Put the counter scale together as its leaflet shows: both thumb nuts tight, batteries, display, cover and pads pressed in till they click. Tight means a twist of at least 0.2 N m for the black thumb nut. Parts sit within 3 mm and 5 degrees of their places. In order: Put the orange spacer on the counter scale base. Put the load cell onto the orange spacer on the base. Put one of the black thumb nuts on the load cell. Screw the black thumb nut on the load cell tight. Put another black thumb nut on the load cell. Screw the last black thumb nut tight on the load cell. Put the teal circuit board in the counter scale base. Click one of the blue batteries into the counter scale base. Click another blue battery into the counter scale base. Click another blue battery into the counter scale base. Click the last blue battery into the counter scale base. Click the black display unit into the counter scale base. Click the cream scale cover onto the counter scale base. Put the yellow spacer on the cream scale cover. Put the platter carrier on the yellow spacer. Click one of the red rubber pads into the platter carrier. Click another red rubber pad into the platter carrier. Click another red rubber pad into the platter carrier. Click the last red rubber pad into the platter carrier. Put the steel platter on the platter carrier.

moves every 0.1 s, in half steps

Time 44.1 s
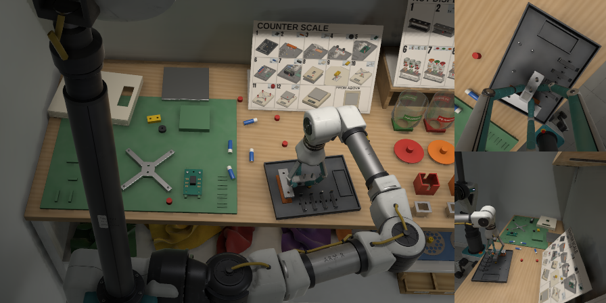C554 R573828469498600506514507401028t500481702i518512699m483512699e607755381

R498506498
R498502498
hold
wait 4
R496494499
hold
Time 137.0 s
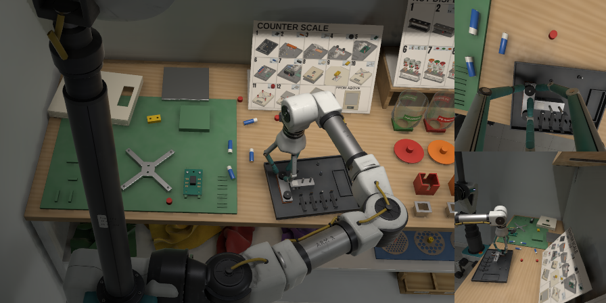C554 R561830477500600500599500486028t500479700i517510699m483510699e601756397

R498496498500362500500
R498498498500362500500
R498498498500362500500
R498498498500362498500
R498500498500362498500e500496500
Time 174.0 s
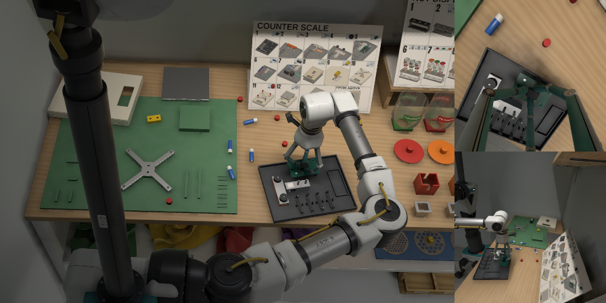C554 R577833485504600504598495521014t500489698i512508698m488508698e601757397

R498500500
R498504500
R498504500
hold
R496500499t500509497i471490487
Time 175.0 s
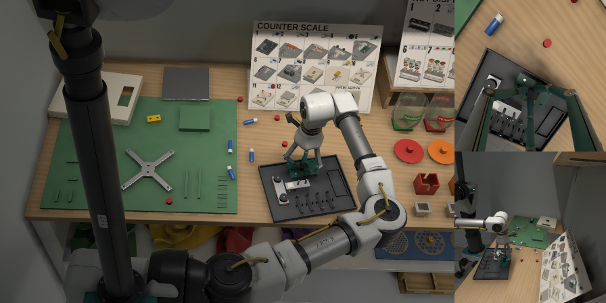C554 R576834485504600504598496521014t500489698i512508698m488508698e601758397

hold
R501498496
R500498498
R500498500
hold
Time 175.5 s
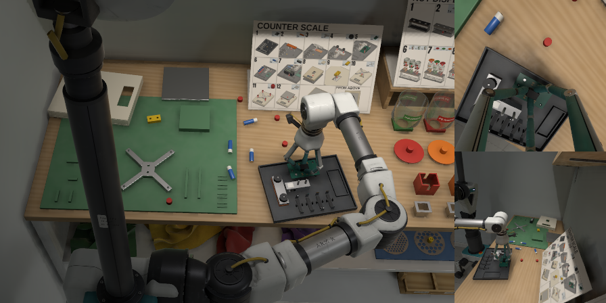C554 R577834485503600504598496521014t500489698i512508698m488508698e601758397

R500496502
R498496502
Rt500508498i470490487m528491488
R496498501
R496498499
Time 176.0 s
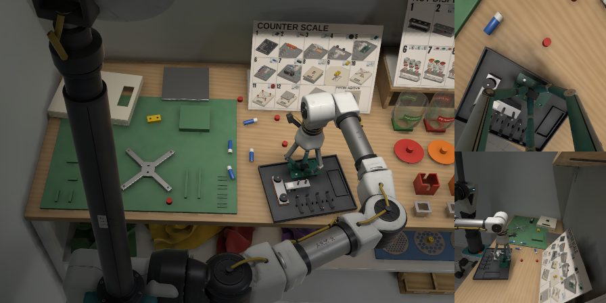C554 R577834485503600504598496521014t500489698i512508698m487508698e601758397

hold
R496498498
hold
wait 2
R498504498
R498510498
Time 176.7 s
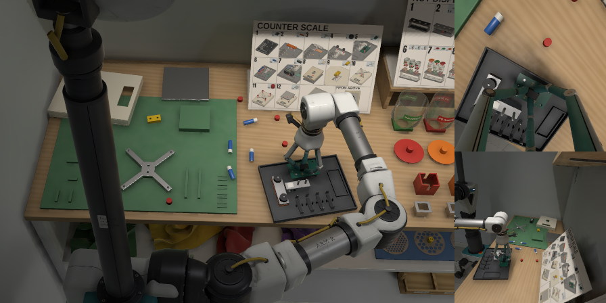C554 R577834485503600504598496521014t500489698i512508698m488508698e601758397

R498510500
Rm529492488
hold
Ri470490486
hold
Rt500506498i477492490m522493491
Rt500502500i492497498m508498498
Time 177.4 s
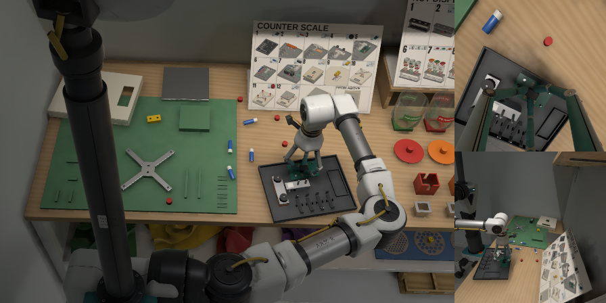C554 R577836485503600504598496521015t500489698i512508698m487508698e601758397

Rt500499500i501500500m500501500
Rt500499500i501501500m499501500
Rt500498500i501501500m499501500
R498498498t500498500i502501500m499501500
Rt500493500i505503500m496503500
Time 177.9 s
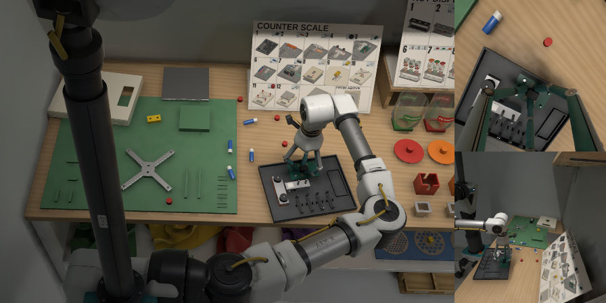C554 R577836485503600504598496521021t500485699i515509699m484510699e601758397

Rt500492500m494504500
Rt500493501i504502501m496502501
Rt500495501m499500501
R496496498t500496501
R496490498m501499500
R496480498t500497501
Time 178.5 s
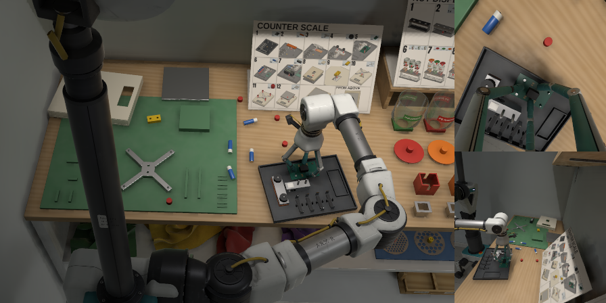C554 R577836485503600504598496521034t500477699i520512700m479512700e601758397

R498464498
R498454498t500499500e499482504
R498452498t500501500
R498456500t500502500
R498472498
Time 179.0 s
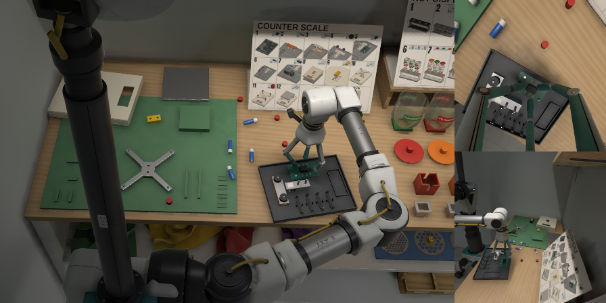C554 R577827485504600504598496521034t500476700i520512700m480512700e601755397

R498484498
hold
hold
hold
R498486500
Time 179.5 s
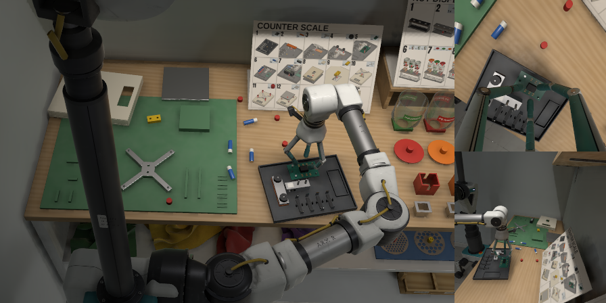C554 R577826485503600504598496521034t500477700i520512700m480512700e601755397

R498474500
R496464498
R496466498
R498476498
hold
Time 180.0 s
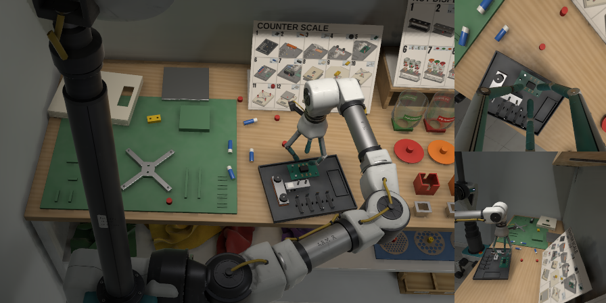C554 R577820485503600504598496521034t500477700i520512700m480512700e601753397

R498494498
hold
hold
B504502500
B516507500
B530512500
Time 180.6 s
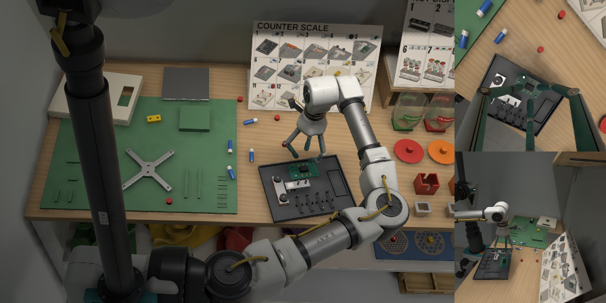C554 R576820489503600504598496521034t500477700i520512700m480512700e600753400

B541516500
B545517500
B540515499
B528510500
hold
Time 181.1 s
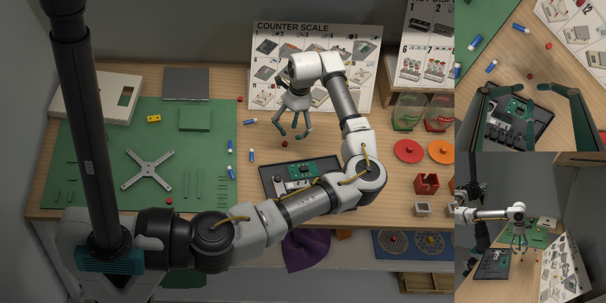C554 R568820509504600503598495521034t500477700i520512700m480512700e593753420

hold
hold
hold
R496500501498500500500
hold
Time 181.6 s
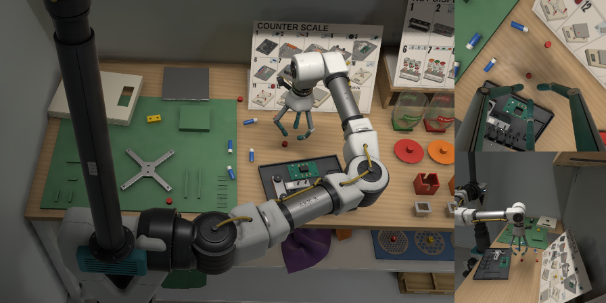C554 R569820509503600503598496521034t500477700i520512700m480512700e593753421

hold
hold
hold
hold
R492498503500508500500t500499500i501500500m499501500
R487498508500516500500
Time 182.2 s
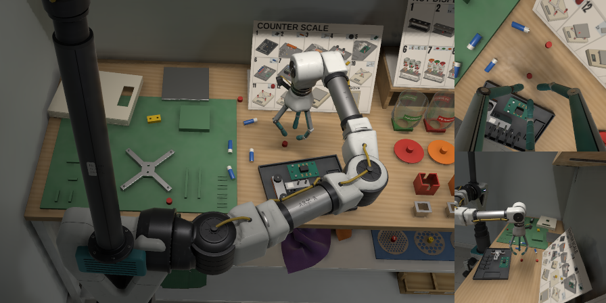C554 R569820508503600503598496521034t500477700i520512700m480512700e593753421

R478500515500526502500
R471502521502534502500i501500500
R462504527502546502500
R456504533502556502500
R449504540500566502500
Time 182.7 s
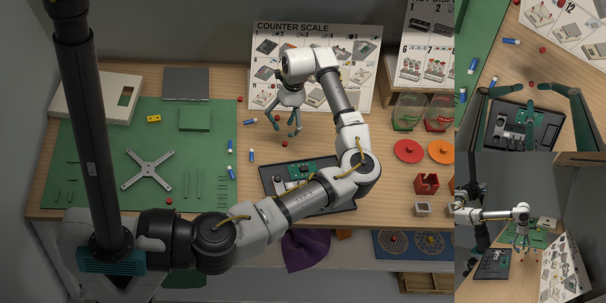C554 R564821513503600503600497497036t500476700i521512700m479513700e589754427

R444506545500574502500
R437508550502582502500
R433508552502586502500
R433508550501584504500
R437506548499580504500
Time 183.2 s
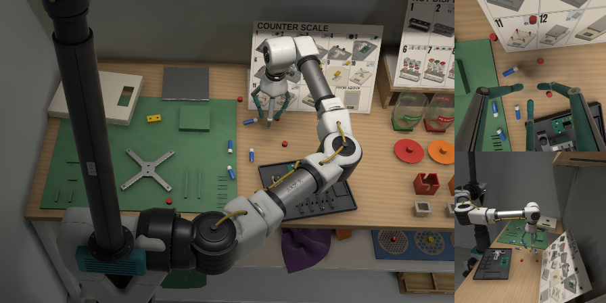C554 R549823524501600501578499437036t500476700i521512700m479513700e580756440

R446506544500572502500
R453504536500562500500
R460508529502550500500
R467512522502540500500
R478522515502528500500
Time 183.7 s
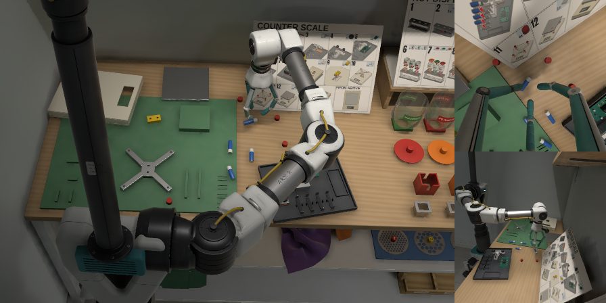C554 R540826533500600500542500409036t500476700i521512700m479513700e571757449

R487528508500516500500
R494522501500508500500
R496510499
hold
hold
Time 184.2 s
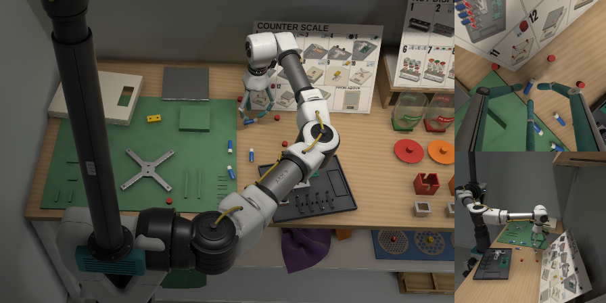C554 R538830534500600500535500406036t500476700i521512700m479513700e570759450

R499512496500498500500
R499526496500496500500
R499540494
R499542496e498514500
R499536496500498500500
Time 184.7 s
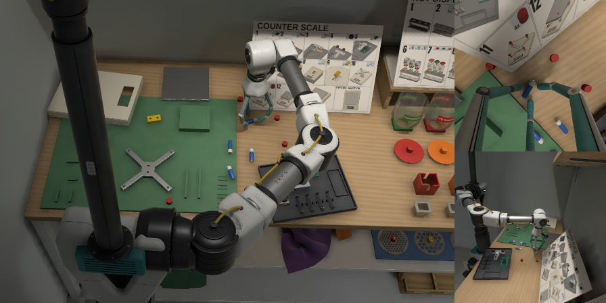C554 R538837533500600500536500407036t500476700i521512700m479513700e570761450

R498526498
hold
hold
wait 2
Rt500507500i494497500m505497500
R498498498t500512500i490494500m510494500
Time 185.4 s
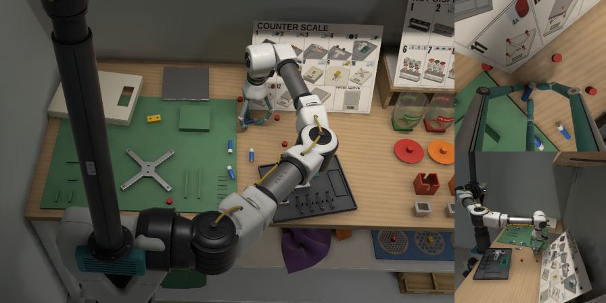C554 R538840534500600500537500407033t500478700i520511700m480512700e570762450

Rt500505499i494497499m505497499
Rt500512495i484491494m516491494
Rt500522491i474484488m525484488
Rt500527489i471481485m529481485
R498494498i477483487
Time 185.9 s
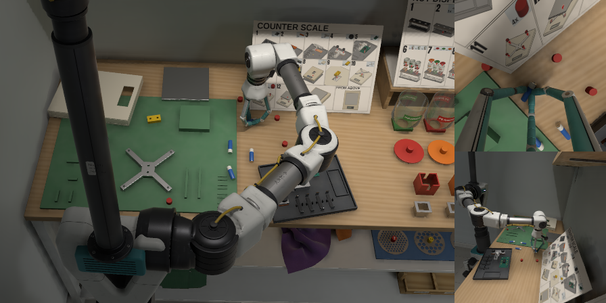C554 R538840533500600500537500407007t500486698i504506696m496506696e570762450

R498488498t500527489i476482486m524483487
R498476498
R498466498t500526490
R498458498
R498456498
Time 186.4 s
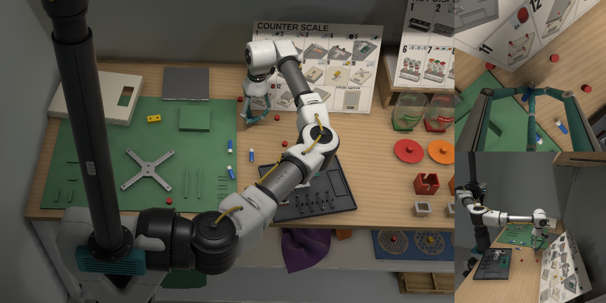C554 R538835533500600500537500407007t500486698i504507696m496507696e570760450

R498464498
R498478498
hold
hold
hold
R496476498
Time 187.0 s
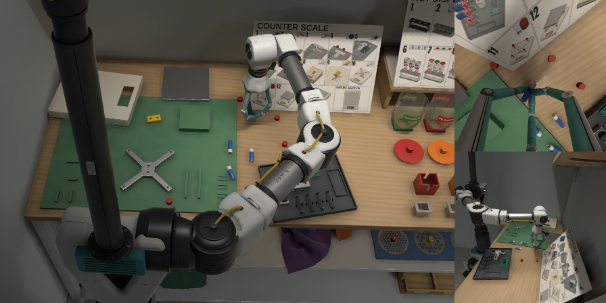C554 R538831533500600500537500407007t500486698i504507696m496507696e570759450

R499456496
R501440490500496500500
R507440479500490500500
R515452460500480500500
R524468441500472500500
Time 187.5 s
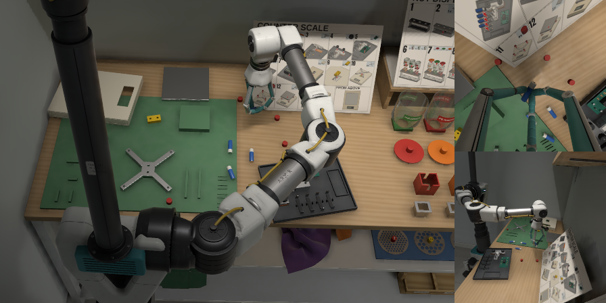C554 R539821531500600500542500409007t500486698i504507696m496507696e573754447

R532484421500462500500
R538492406498454500500
R546496389498444500500
R552498374498436500500
R558498362498432500500
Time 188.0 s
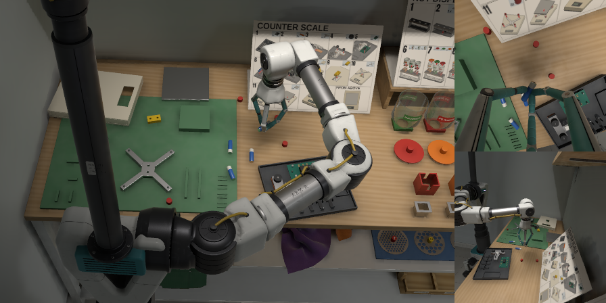C554 R549819510500600500571500430007t500486698i504507696m496507696e588754430

R559498356498428500500
R561496355496428501500
R561498357496428501500
R558498362496432501500
R553496372496436499500
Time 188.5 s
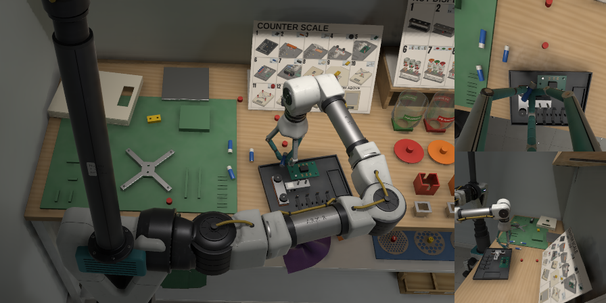C554 R561820482500600500596500472007t500486698i504507696m496507696e601754399

R547496387496442499500
R539498402496450499500
R532504419498458502500
R526516435498468502500
R518536452498476502500
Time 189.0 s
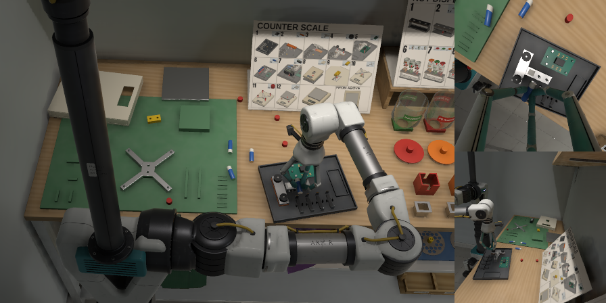C554 R572821459500600499599500513007t500486698i504507696m496507696e603751376

R512556467498484500500
R504560482
R501552492
R499532496
hold
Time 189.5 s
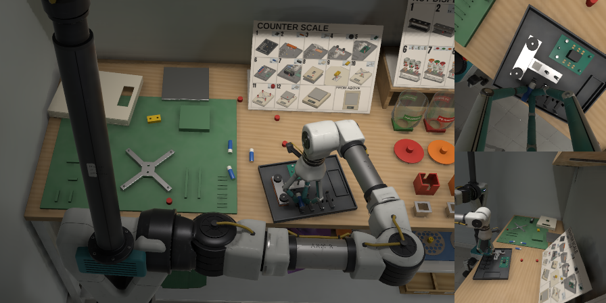C554 R574832454501600498598500520007t500486698i504507696m496507696e603751373

hold
hold
R498502498502500500500
R500504498
R500508498502502500500
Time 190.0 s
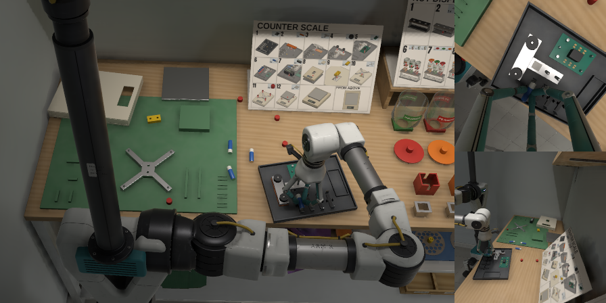C554 R574833454500600499598500520007t500486698i504507696m496507696e603751372

R498508498
R498508498
R498508498
hold
hold
hold
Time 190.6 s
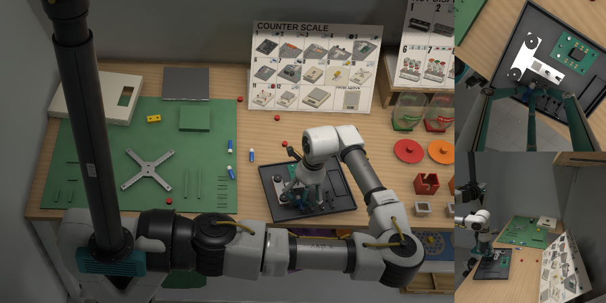C554 R574835454500600499598500519007t500486698i504507696m496507696e603751372

Rt500523491i480484489m520484489
Rt500512496i492491496m507491496
Rt500499501i507500502m493500502
Rt500495501i512503503m487503503
Rt500495501i514503503m486503504
Rt500496501i512502502m488502503
R496494499i504501501m496501501
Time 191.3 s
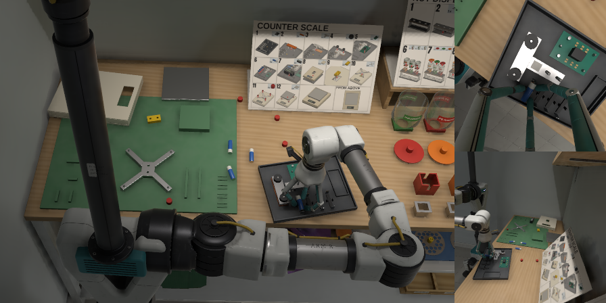C554 R574836454500600499598500519028t500480699i518510700m481510700e603751372

R496488499t500501500i499500500m501500500
R498480498502498500500t500501500
R498472498502496500500m502499500e502502488
R499472496502496500500i499500500e500502488
R496480498e501504492
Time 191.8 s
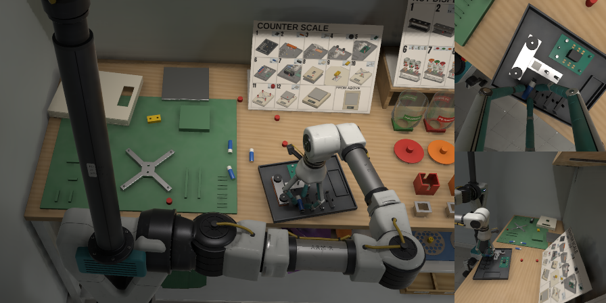C554 R574832454500600500598500521027t500481700i518510700m483510700e603751371

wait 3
R498498498
hold
hold
R500498500
hold
